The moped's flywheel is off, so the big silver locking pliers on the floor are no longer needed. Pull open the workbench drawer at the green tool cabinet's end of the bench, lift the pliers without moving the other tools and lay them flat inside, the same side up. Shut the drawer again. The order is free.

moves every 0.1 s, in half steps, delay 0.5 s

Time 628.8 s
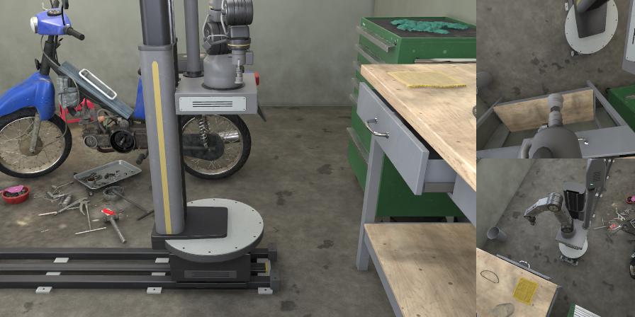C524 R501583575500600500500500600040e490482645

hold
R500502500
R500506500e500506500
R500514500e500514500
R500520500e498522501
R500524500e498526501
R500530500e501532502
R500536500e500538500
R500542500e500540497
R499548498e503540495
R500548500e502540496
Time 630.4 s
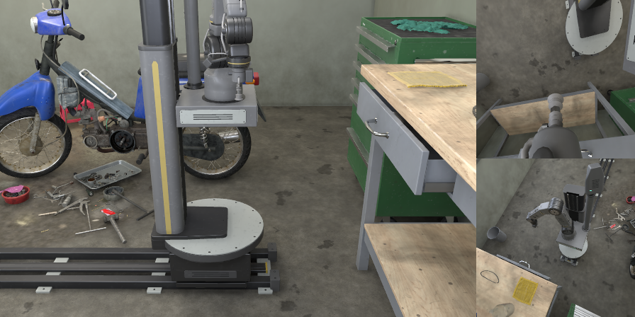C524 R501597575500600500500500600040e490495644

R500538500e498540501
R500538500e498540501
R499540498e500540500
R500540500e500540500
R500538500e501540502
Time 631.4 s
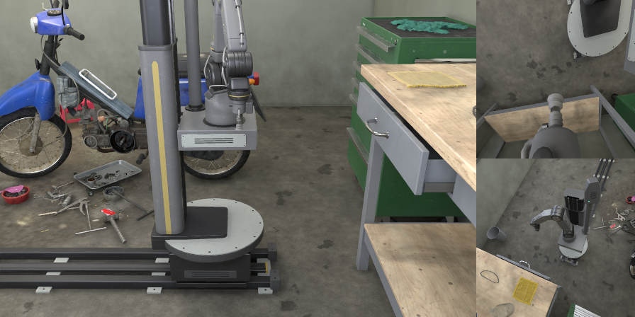C524 R501620575500600500500500600040e490518644

R500542500e500540500
R500540500e500540500
R500540500e500540500
R500540500e500540500
R500538500e500540500
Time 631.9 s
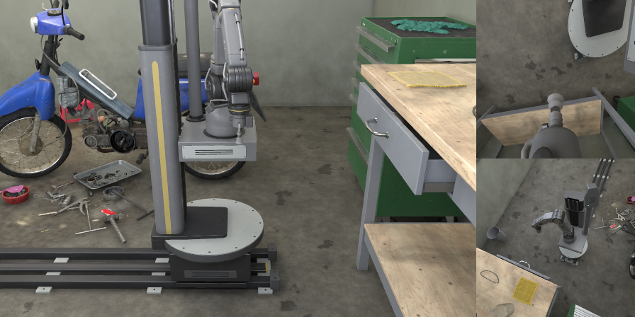C524 R501631575500600500500500600040e490529644

R500538500e500540503
R500540500e500540500
R500542500e502540499
R500540500e500540500
R500538500e498540501
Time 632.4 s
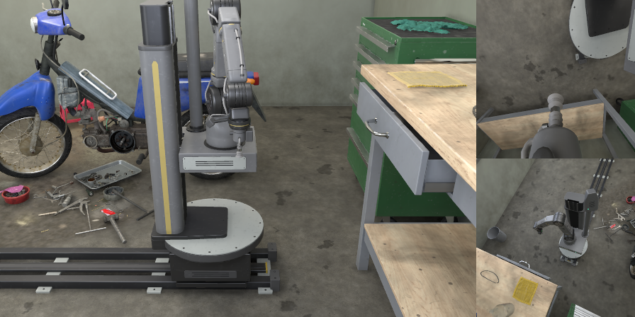C524 R501643575500600500500500600040e490541644

R500538500e498540501
R500542500e500540500
R500542500e500540500
R500540500e500540500
R500538500e500540500
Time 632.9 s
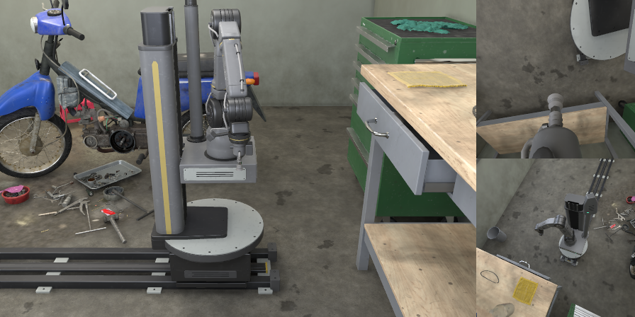C524 R501654575500600500500500600040e490552644

R500538500e501540502
R500540500e500540500
R500542500e500540500
R500540500e500540500
R500536500e500540503
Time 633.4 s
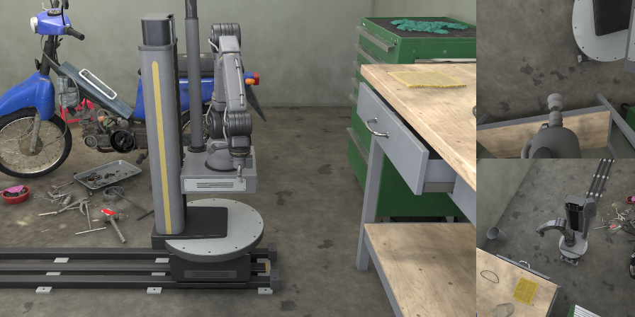C524 R501665575500600500500500600040e490563644

R500530500e498540507
R500524500e498532507
R500518500e498522501
R500512500e500512500
hold
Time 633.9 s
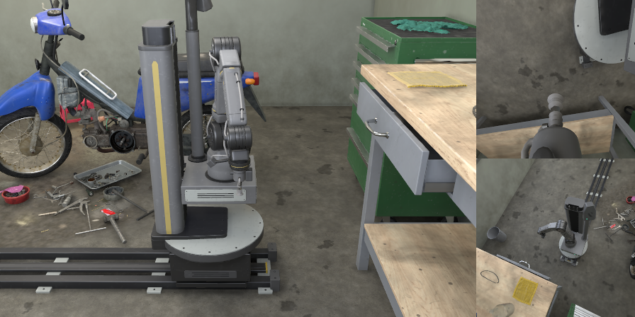C524 R501677575500600500500500600040e490575644

hold
hold
hold
R500504500
R500514500e499512498
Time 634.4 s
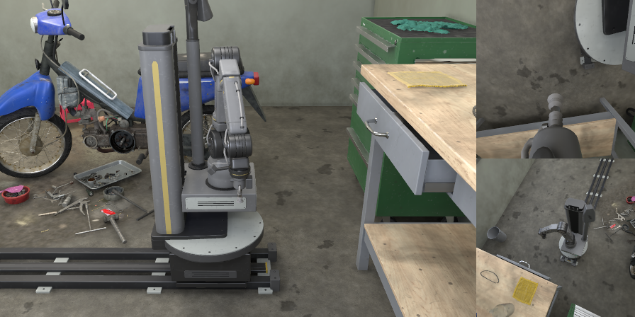C524 R501682575500600500500500600040e490582645

R500522500e500522500
R500518500e500520503
hold
hold
hold
hold
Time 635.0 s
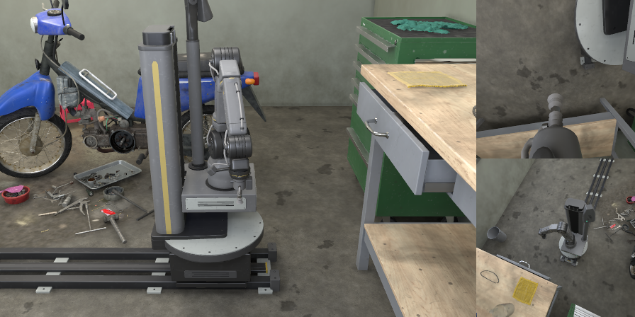C524 R501684575500600500500500600040e490583645

R519504510508502494500
R542508525514502486500
R563510538522504479500
R581510547528506474500
R592506551532506470500
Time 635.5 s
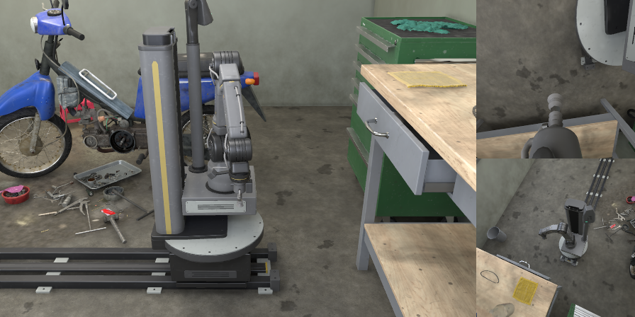C524 R501686575500600500500500600040e490586645

R593502552536506468500
R595496551534508466500
R592488548534508466500
R590482545534506466500
R587478539536506465500
